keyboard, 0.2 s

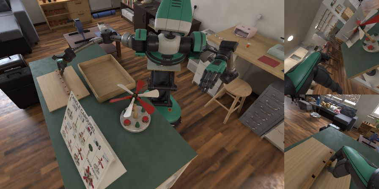R -624 790 943, -23 94 -24, -74 -1 67, 0, tips 15 36 123, 16 59 125, 7 44 64, -10 41 57, -21 41 52. L 330 525 537, -9 90 -42, 70 35 62, 96, tips 15 12 123, 21 -106 124, 4 -106 125, -13 -107 122, -28 -104 102. Base. Camera 834, 2 74 67, 100 -2 0

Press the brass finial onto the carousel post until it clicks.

R> d2 r9 s1 x1 middle 0 1 -1 ring -1 1 0
